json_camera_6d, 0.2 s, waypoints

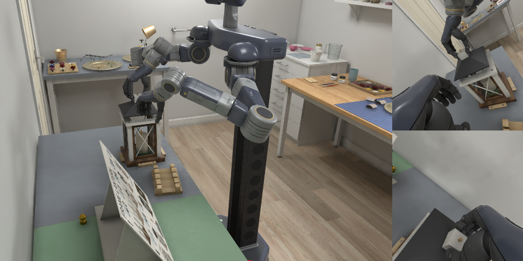R -249 -143 1503, -5 92 40, -92 11 -36, 29, tips 16 24 125, 21 69 128, 4 68 128, -12 81 122, -27 82 109. L -163 -54 1319, -15 81 56, 63 52 -58, 44, tips 15 -17 124, 21 -77 125, 4 -76 125, -13 -77 121, -28 -79 109. Base. Camera 1647, 2 -91 -42
{"right": {"position": [-0.249, -0.143, 1.503], "rotation": [0.378, 0.384, -0.843, -0.925, 0.110, -0.364], "gripper": 0.029, "thumb": [0.016, 0.024, 0.125], "index": [0.021, 0.069, 0.128], "middle": [0.004, 0.068, 0.128], "ring": [-0.012, 0.081, 0.122], "little": [-0.027, 0.082, 0.109]}, "left": {"position": [-0.163, -0.054, 1.319], "rotation": [0.762, -0.267, 0.590, 0.630, 0.519, -0.578], "gripper": 0.044, "thumb": [0.015, -0.017, 0.124], "index": [0.021, -0.077, 0.125], "middle": [0.004, -0.076, 0.125], "ring": [-0.013, -0.077, 0.121], "little": [-0.028, -0.079, 0.109]}, "base": [0.000, 0.000, 0.000]}

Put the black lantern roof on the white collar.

{"right": {"position": [-0.243, -0.137, 1.507], "rotation": [0.378, 0.381, -0.844, -0.925, 0.119, -0.360], "gripper": 0.015, "thumb": [0.016, 0.036, 0.122], "index": [0.021, 0.063, 0.128], "middle": [0.004, 0.060, 0.125], "ring": [-0.012, 0.081, 0.122], "little": [-0.027, 0.082, 0.109]}, "left": {"position": [-0.163, -0.054, 1.319], "rotation": [0.762, -0.267, 0.590, 0.630, 0.519, -0.578], "gripper": 0.044, "thumb": [0.015, -0.017, 0.124], "index": [0.021, -0.077, 0.125], "middle": [0.004, -0.077, 0.125], "ring": [-0.013, -0.077, 0.121], "little": [-0.028, -0.079, 0.109]}, "base": [0.000, 0.000, 0.000]}
